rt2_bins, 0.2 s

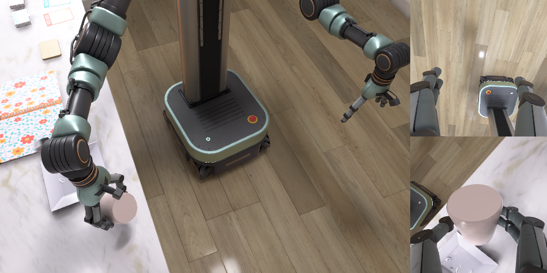R 541 -592 829, 16 14 -98, 64 -77 0, 66, tips 0 -46 145, 12 37 146, -12 38 146. L 545 237 714, 0 0 -100, 0 -100 0, 126, tips 0 75 145, 12 -74 147, -12 -74 147. Camera 957 -555 1685, -48 25 -84, 47 88 0

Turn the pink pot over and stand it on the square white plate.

0 124 130 126 110 148 135 151 128 128 128 128 128 128 128 128 128 128 128 128 128 128 128 0 128 128 128 128 128 128 128 128 128
